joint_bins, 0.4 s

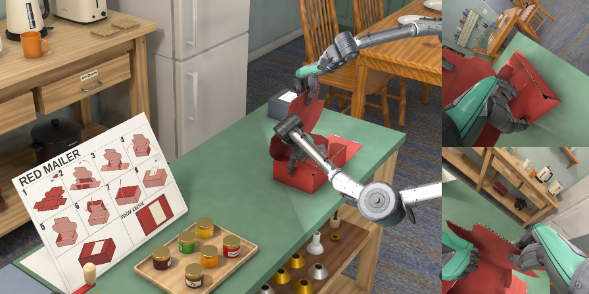R joints 125 13 -118 70 89 -60 64, 655 -24 1045, 2 0 -100, 100 -6 2, 0, tips 15 36 124, 21 49 125, 4 50 125, -12 49 120, -27 50 109. L joints 63 20 -37 65 78 -80 -75, 614 73 890, 23 -10 -97, 9 99 -8, 53, tips 17 -8 125, 20 -76 124, 4 -76 123, -12 -73 121, -28 -74 109. Torso joints 233. Base. Camera 8 1441 1805, 47 -73 -50, -84 -55 1

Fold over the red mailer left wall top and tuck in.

128 128 128 128 128 128 128 0 128 128 128 128 128 128 128 128 128 128 128 128 128 128 128 128 128 126 131 123 130 131 101 128 123 127 128 130 128 128 129 128 128 128 128 128 128 128 128 128 128 128
